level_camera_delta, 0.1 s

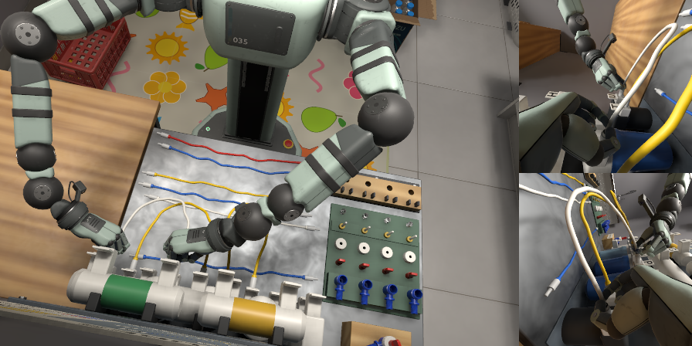R -239 862 164, 15 85 -51, 95 -27 -16, 0, tips 15 30 91, 16 45 92, 5 38 53, -9 36 47. L -93 792 139, -31 85 -43, 95 26 -16, 0, tips 15 -30 91, 16 -45 92, 5 -38 53, -9 -36 47. Base. Camera 956, 9 91 40, 100 -10 0

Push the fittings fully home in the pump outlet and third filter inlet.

R501500504500500500500t500497499i500506498m500498506r500498506 L500500504500500500500t500503499i499494498m500501507r501502506 B500500500
